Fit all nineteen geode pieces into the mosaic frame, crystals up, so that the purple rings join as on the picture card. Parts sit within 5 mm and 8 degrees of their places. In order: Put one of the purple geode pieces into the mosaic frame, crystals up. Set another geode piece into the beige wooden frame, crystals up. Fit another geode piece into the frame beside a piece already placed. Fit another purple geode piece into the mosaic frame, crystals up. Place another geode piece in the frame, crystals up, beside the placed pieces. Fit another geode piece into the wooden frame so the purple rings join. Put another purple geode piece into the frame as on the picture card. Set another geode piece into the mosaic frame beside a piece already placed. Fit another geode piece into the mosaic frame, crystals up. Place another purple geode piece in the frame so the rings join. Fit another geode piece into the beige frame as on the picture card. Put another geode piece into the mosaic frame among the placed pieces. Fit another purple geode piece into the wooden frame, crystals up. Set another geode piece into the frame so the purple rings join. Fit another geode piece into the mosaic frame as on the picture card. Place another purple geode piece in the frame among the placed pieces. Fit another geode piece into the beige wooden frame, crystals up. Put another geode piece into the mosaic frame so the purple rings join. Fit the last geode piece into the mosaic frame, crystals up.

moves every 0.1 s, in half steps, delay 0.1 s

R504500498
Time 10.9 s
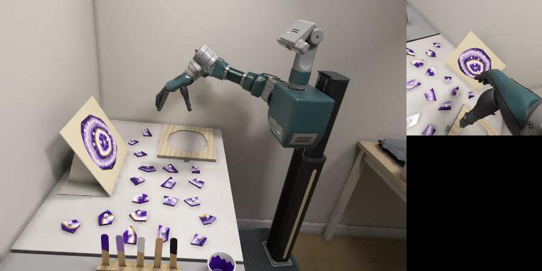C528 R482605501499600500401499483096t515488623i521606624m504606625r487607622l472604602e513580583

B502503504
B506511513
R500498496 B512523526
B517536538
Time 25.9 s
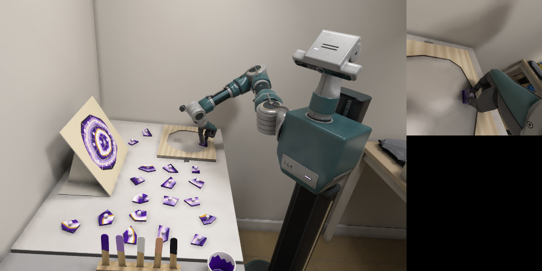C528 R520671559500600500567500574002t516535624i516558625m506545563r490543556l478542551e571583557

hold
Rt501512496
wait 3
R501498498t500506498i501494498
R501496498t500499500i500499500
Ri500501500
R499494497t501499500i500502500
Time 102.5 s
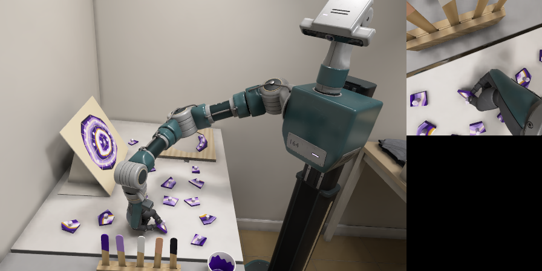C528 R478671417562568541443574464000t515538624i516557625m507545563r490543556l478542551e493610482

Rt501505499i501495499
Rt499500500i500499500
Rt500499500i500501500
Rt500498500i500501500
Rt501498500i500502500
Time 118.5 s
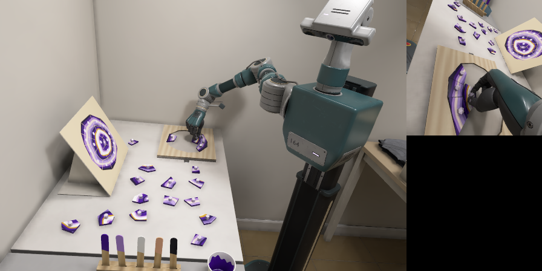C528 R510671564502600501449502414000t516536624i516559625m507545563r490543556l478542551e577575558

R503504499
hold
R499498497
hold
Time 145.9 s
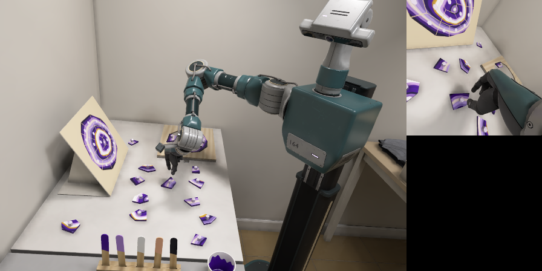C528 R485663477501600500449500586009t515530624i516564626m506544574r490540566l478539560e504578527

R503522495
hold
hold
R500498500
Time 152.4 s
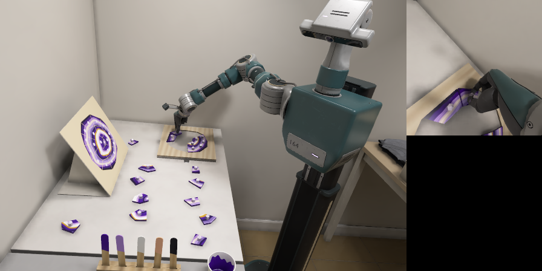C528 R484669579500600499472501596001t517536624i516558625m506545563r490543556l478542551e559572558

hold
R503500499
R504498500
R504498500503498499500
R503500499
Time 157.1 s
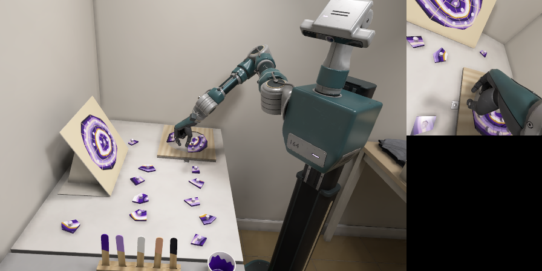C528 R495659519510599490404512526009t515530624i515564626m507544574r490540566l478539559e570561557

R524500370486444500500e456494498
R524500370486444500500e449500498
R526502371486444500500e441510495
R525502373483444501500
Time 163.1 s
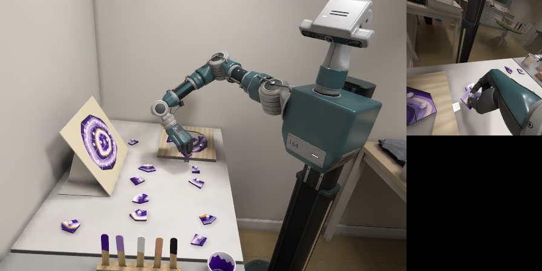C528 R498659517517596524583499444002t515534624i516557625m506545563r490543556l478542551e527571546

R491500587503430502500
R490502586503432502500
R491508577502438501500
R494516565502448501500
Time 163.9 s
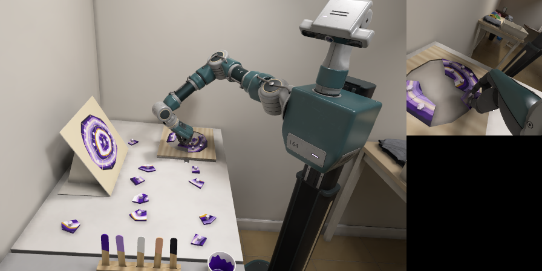C528 R494665541498595530600500506002t515534624i516557625m506545563r490543556l478542551e526570546

Rt501505499i500496499m500499502r500500501l501500501
R504504498
Rm500499503r500499502l501499502
Ri501494498
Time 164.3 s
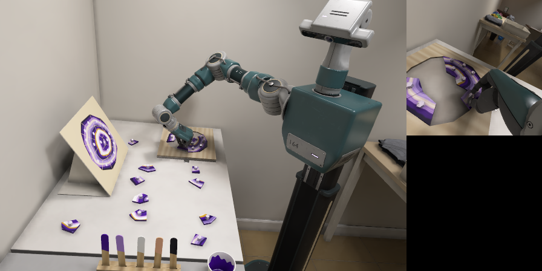C528 R494667541498595530600500506002t515534624i516558626m507544565r490542557l479541552e526571546

hold
R501500498500504500500
R501502498500508500500
R501502498500508500500
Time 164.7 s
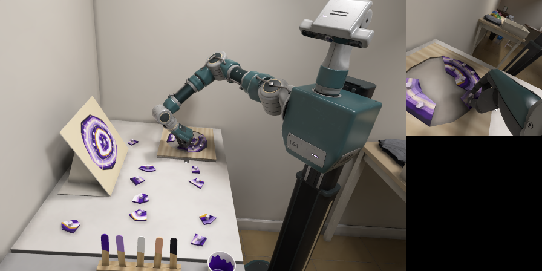C528 R494667541498595530600500504002t515534624i516558625m507544566r490542558l479541553e526571546

R500502500500508500500
R501506498500506500500
R501510498
R504510498
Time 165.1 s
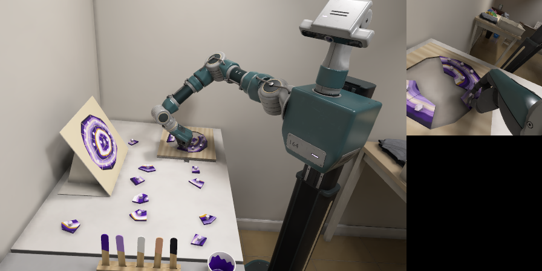C528 R494669541500595530600500499002t515534624i516558625m507544566r490542558l479541553e524572545

R505508496
R505506496
R505506496
hold
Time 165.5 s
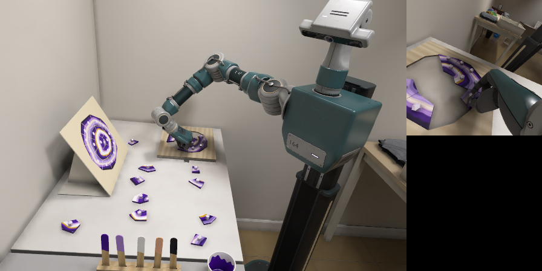C528 R494670541500595530600500500002t516534624i516558625m507544566r490542558l479541553e524572545

R502498501t500507498i501493498
Rt499507498m500500499
Rr499501499l500501499
hold
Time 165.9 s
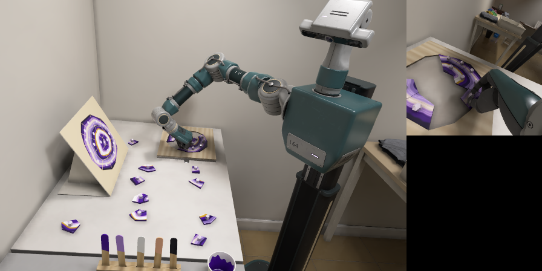C528 R494670541500595530600500500002t515534624i516558626m507544565r490542558l479541553e524572545

hold
hold
Rt500504499i500495499
R501496498t500501500i500499500
R501494498t500499500i500501500
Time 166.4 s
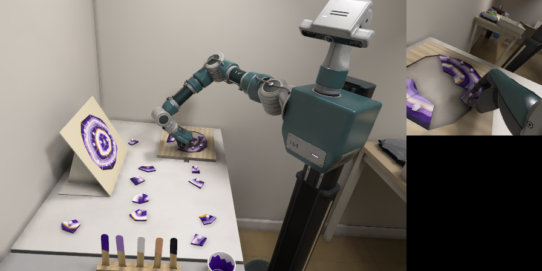C528 R494670541500595530600500500002t515534624i516558626m507544565r489543558l478541552e524572545

R503494499t500498500i500501500
R503494499t500498500i500502500
R503490499t501497500i500503500
R501480498t500497500i499504500m500500501r500500501
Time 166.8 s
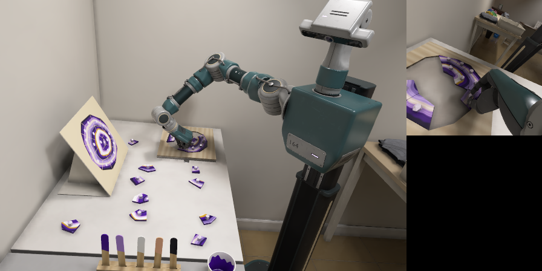C528 R494669541500595530600500500006t515531624i516560626m507544565r489543558l478541552e525572545

R502468497t500499500m500499503r500498503l500499504
R503456492m500498504r500499503l500499503
R505452482499504502500m500498504l501498505
R508466455497510505500m500499504r500500502l501499504
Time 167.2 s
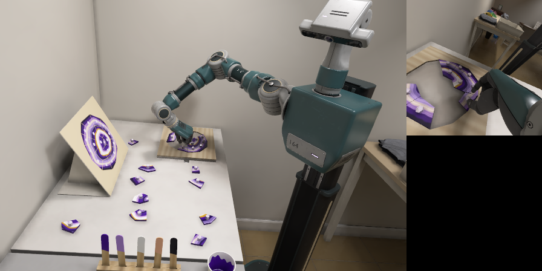C528 R494661539500595530600501499008t515530624i515563626m507542569r490541561l478540556e528569547

R512482427495514508500m500500502l501499503
R516494398491518511500m500500502r500500502l500500502
R520498380488522511500i500500499m500500502r500500502
R521500371486524510500r500500502l500500501
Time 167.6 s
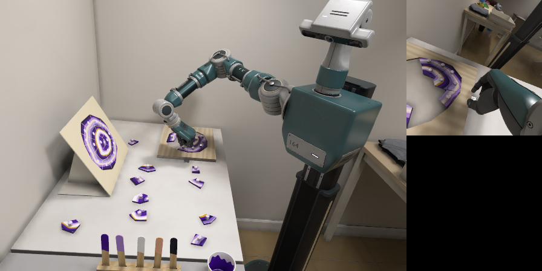C528 R497659520496597525599507486008t515530625i515563626m507542572r490541563l478539559e528569547

R522500369485524512500m500501502r500500502
R522500369484524511500t500499500
R522498369484524511500r500499501
R522500369482524510500m499501501r500499501
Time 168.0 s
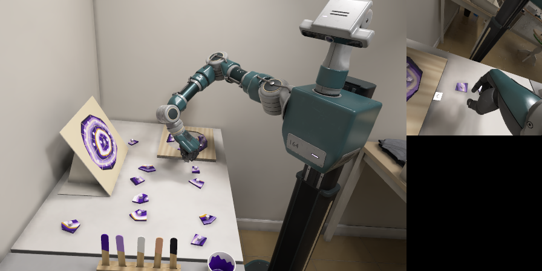C528 R501659492492599515594512468009t515530625i515564625m507542573r490541565l478539559e524572545

R522500369482524510500
R521500368482524510500
R521500368482522510500
R522500369480522509500
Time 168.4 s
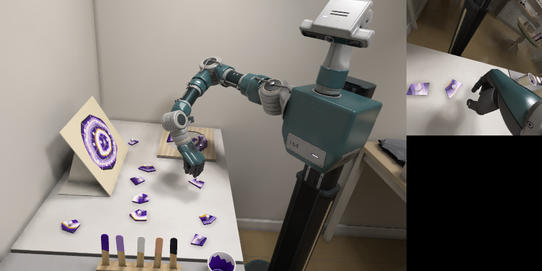C528 R506659465488599505587513452009t515529625i515564625m506543574r490540566l478539559e516578539

R522500369478522508500
R522502369478524508500e454530454
R523502368478522508500
R523500368478522508500
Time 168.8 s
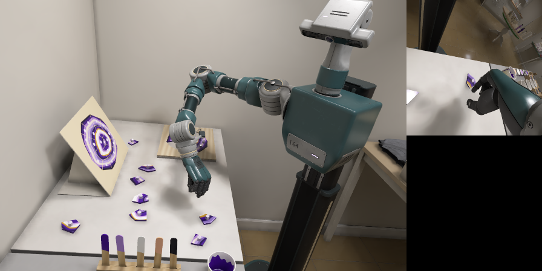C528 R510659437483598494577510437009t515529625i515564625m506543574r490540566l478539559e506585529

R524502370477520506500
R521506383478518508500
R518512402482516505500
R514524433486512503500
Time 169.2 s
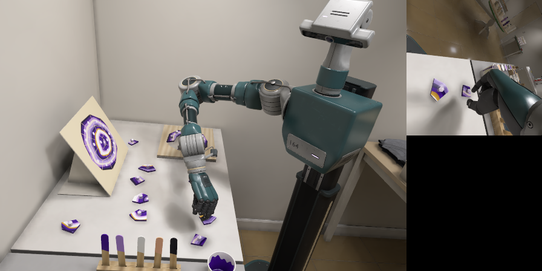C528 R514660413478596483568503426009t515529625i515564625m506543574r490540566l478539559e498594515

R509532460
R505530484496502502500
R502522494
R503514499
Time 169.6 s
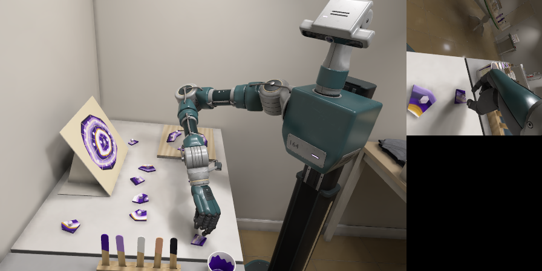C528 R514665408476595480566500424009t515529625i515564625m506543574r490540566l478539559e497599511

hold
hold
hold
R503510499500502500500
R501520498t500503500i500498500
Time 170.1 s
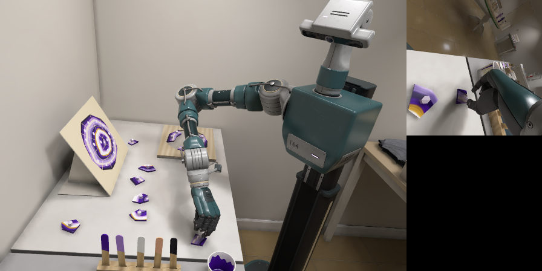C528 R514667408476595480565500424009t515529625i515564625m506543574r490540566l478539559e497599511

R503528499t500506500i500496500
R503528499
R503520499t500505500i500496500
R503512499t500505500i501496500
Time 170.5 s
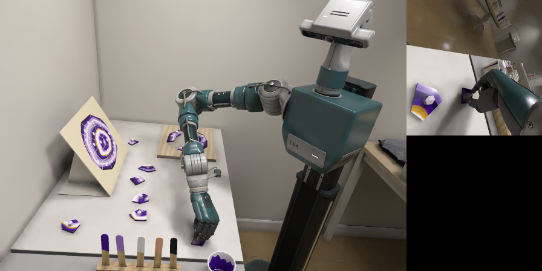C528 R514672408476595480565500424003t515535625i516560625m506543574r490540566l478539559e498602510

Rt500502499i500499499
Rt501506498i501495498m500500499r500500499l501500499
Rt502510496i502490496m500500497r500500497l501500497
Rt502512496i502489496
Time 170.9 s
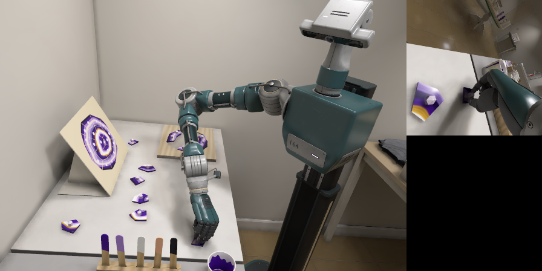C528 R514673408476595480565500424000t515536624i516559625m506543573r490540565l479539558e498602510

R503498499m500500497r500500497
R503480499m500500497r500500497l501500498
R502458501i501490497m500500497l501501498
R503440507499502502500m500500497r500500497l500501498
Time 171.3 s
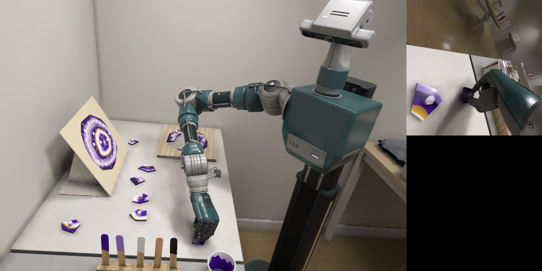C528 R514669408476595480565500424000t515536624i516559625m506544569r490540561l479539555e498600511

R503434518499506502500m500500497r500501497l500500498
R502450544500514500500
R501474572500522500500m500500497r500501497l500501498
R502494601500532500500
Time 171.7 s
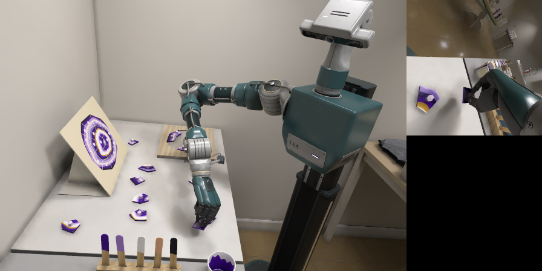C528 R514659417474595482558500418000t515536624i516559625m506544566r490541558l479540553e502593521

R502500618500538500500m500500497r500501498l500501498
R503500628500540500500
R503500628500540500500
R501502627502540501500m500501499r500502499l500501499e600402569
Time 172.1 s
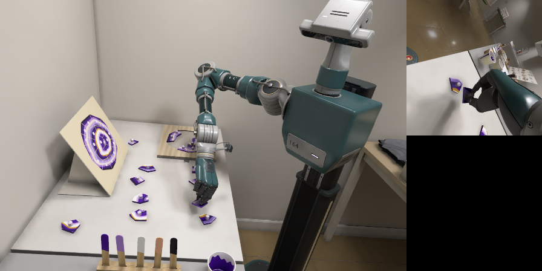C528 R514659443470595489532499405000t515536624i516559625m506544564r490542556l478541551e520576542

R500502629502540501500e609408556
R500500629500542500500e622422547
R502500630501542498500
R502502630501540498500
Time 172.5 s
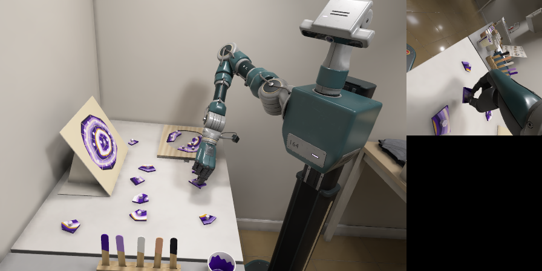C528 R514659470469595498503499400000t515536624i516559625m506545563r490543555l478542550e544559553

R502502630502540501500
R500502629502542501500
R499500628501542498500
R499500628501540498500
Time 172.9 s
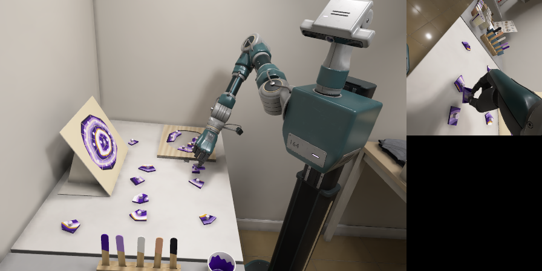C528 R514659498470595507473499404000t515536624i516559625m506545563r490543555l478542550e566548554

R499500628501540498500
R497500627502540501500
R497500627502542501500
R497500627500542500500
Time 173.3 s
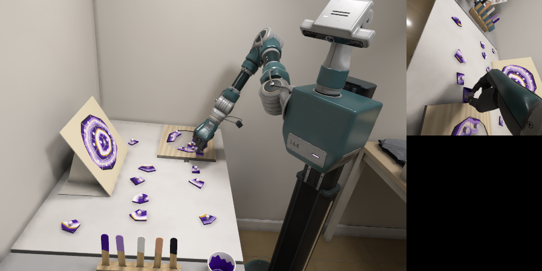C528 R513659525473595515446499416000t515536624i516559625m506545563r490543555l478542550e576543552

R497498627501542498500
R496500628501540498500
R497500627502540501500
R497500627502542501500
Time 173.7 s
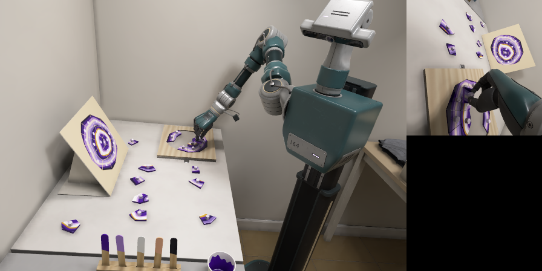C528 R513659553480595522424499435000t515536624i516559625m506545563r490543555l478542550e577541551

R496498624502540501500
R495504611501536498500
R495512592501530498500
R496524562503522499500
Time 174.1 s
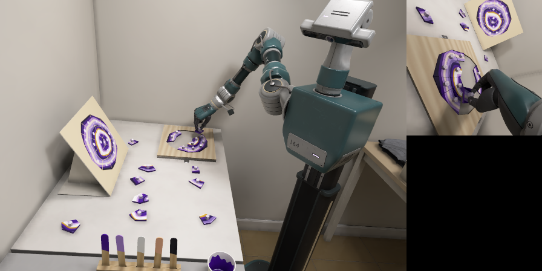C528 R512661577487596526409499458000t515536624i516559625m506545563r490543555l478542550e574544553

R497530534502512501500
R500530512
R499522502
R498512496
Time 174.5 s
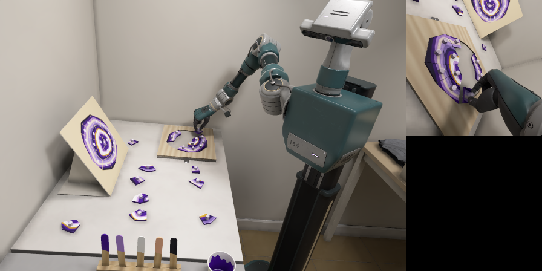C528 R512667582488596527407499462000t515536624i516559625m506545563r490543555l478542550e573551555

hold
hold
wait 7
R499500497
R499504497
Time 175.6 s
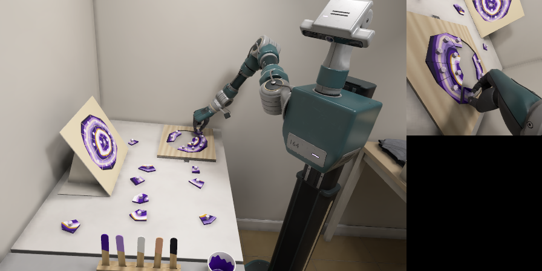C528 R512667582488595527407499462000t515536624i516559625m506545563r490543555l478542550e573551555

R499508497
R499510497
R501508498
R503508499
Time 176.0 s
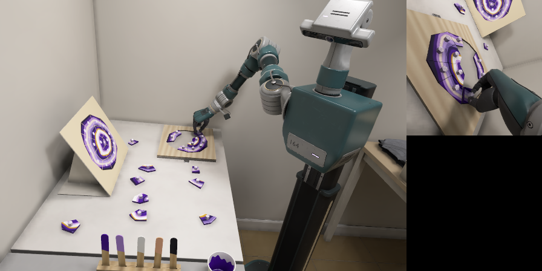C528 R512669582488596527407499462000t515536624i516559625m506545563r490543555l478542550e573553555

R504506498
R504504498
hold
R499500497
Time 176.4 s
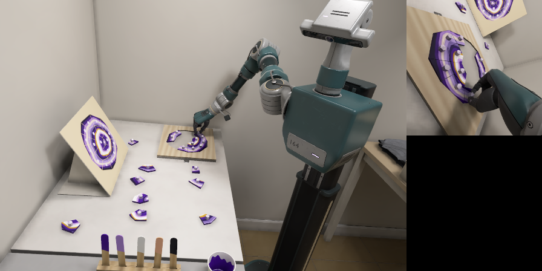C528 R513670582488596527407499462000t515537624i516559625m506545563r490543555l478542550e574554556

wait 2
R499498497t501505498i501495498
R499496497t501500500i500499500
R499494497t500499500i500501500
R499494497t500499500i500502500
R499494497t500498500i500502500
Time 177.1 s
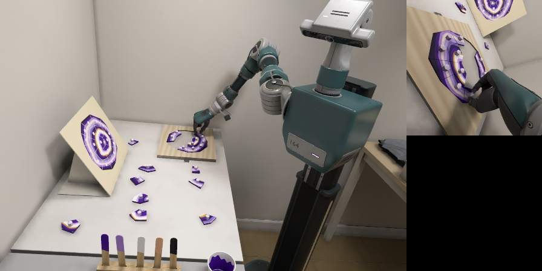C528 R512670582488595527407499462003t515535624i516560625m506545563r490543555l478542550e573554556

R499492497t500498500i500502500
R499480497
R500468496t500497500m500498503r500498504l500498504
R499458490m500499507l500499503
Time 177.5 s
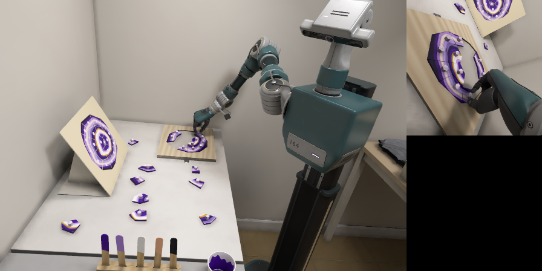C528 R512667582488595527407499462006t515533624i516563625m506545563r490543556l478542551e573550555

R500454481501496498500m500499505r500498507l501498506
R501464458499492497500t500499500i500501500m500500503l501499502
R499480431496486495500t500499500i499501500m500500502r500500503l500500502
R498492404495480492500m500500502r500500502l500500502
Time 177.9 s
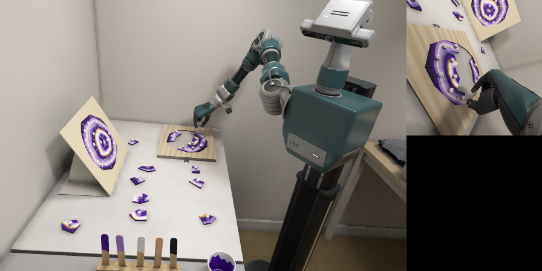C528 R512659576488596526409500459008t515531624i516563625m506543569r490541563l479540556e574542552

R498498385495476490500m500500502r500500502
R499500373494474491500m500500502
R498500370492472490500m500500502r500500502l500500502
R498500370492472490500m500500502
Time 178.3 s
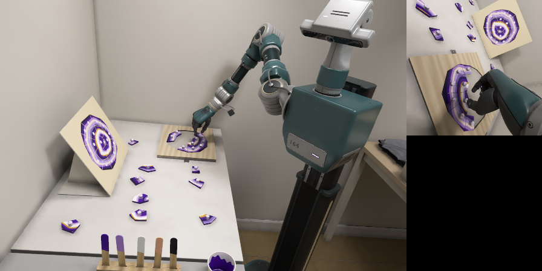C528 R512658552490597521418504443009t515530624i515564625m506543571r490541565l478540558e571537550

R499500369492474490500m500500502r500499501
R500500371491474492500m500500502l501500501
R500500371490472494500m500501502
R500500371488472492500
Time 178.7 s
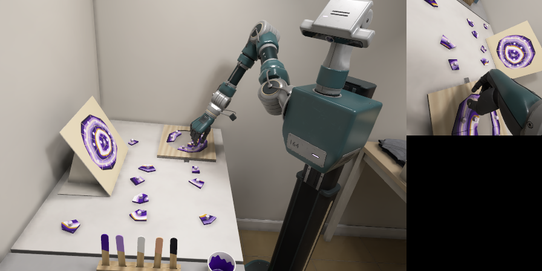C528 R512658526493599514431505428009t515530624i515564625m507543573r490540566l479540559e565537549

R498500370489474491500
R498500370488474492500
R499500373488476492500
R500506388490478494500
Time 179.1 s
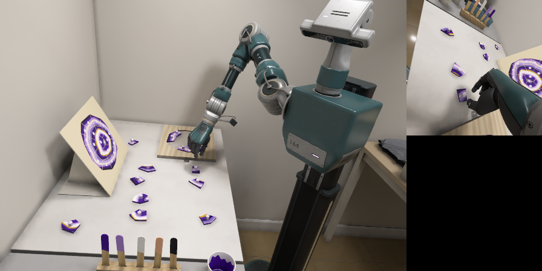C528 R512658499497600505447503416009t515530624i515564625m507544574r490540566l479540560e552542550

R501514406491482496500
R501522436494488498500
R501528462496492500500
R501526484
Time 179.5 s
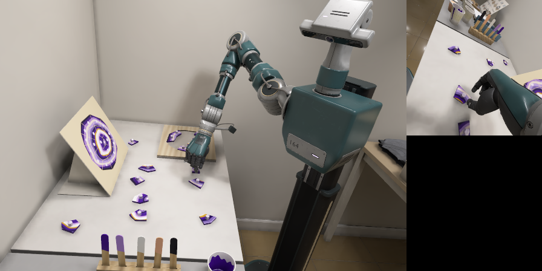C528 R512662482500600500457500410009t515530624i515564625m507544574r490540566l479540560e544553551

R502522494
R503512499
hold
hold
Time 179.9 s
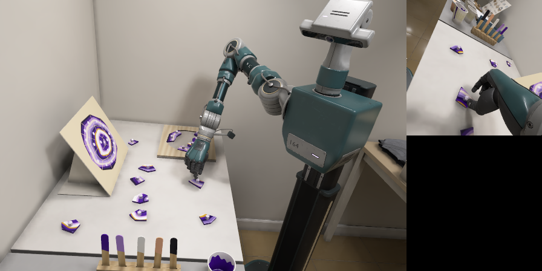C528 R512665480500600499458499409009t515530624i515564625m507544574r490540566l479540560e544557552

hold
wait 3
R503502499
hold
hold
